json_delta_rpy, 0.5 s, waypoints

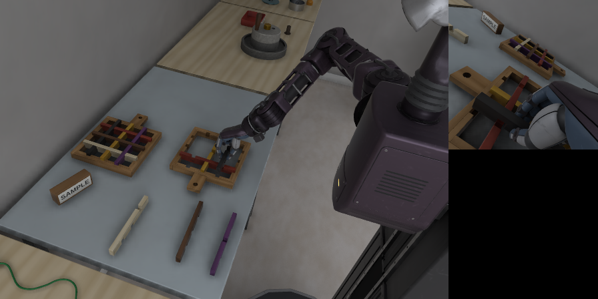R 409 -232 904, 4 20 -98, 100 -2 4, 7, tips 13 30 104, 20 50 105, 6 49 106, -8 33 50, -17 31 48. Base. Camera 244 556 1653, 16 -73 -67, -95 -30 10

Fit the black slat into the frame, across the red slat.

{"arm": {"position": {"x": 1.0, "y": 1.2, "z": -14.0}, "rotation": {"roll": -0.4, "pitch": 0.0, "yaw": -0.2}, "grip": 0.00, "thumb": {"thumb_x": 1.8, "thumb_y": 17.3, "thumb_z": -6.3}, "index": {"index_x": -1.5, "index_y": -8.2, "index_z": -2.9}, "middle": {"middle_x": -1.1, "middle_y": -9.5, "middle_z": -4.3}, "ring": {"ring_x": -0.1, "ring_y": 0.1, "ring_z": -0.5}, "little": {"little_x": 0.6, "little_y": 0.0, "little_z": 0.4}}, "base": {"forward": -0.3, "left": 0.3, "turn_left": 0.0}}
